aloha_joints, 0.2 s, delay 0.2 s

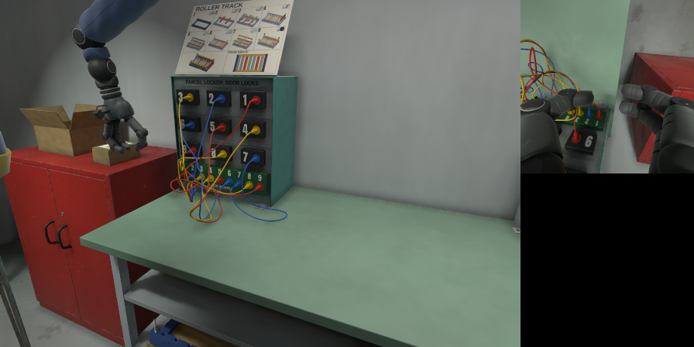R joints 102 -6 -115 95 -72 3 99, 674 196 222, 14 -14 -98, -1 99 -14, 40, tips 0 -32 158, 15 31 160, -15 30 160. Torso joints 853. Base. Camera -42 -608 464, 86 40 -31, 42 -91 1
[1.782, -0.109, -2.005, 1.659, -1.265, 0.052, 1.721, 0.26, 0.000, -0.032, 0.158, 0.015, 0.031, 0.160, -0.015, 0.030, 0.160, 0.853, 0.000, 0.000, 0.000]

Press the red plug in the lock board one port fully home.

[1.811, 0.108, -1.918, 1.985, -1.190, 0.004, 1.840, 0.26, 0.000, -0.032, 0.158, 0.015, 0.031, 0.160, -0.015, 0.031, 0.160, 0.852, 0.000, 0.000, 0.000]
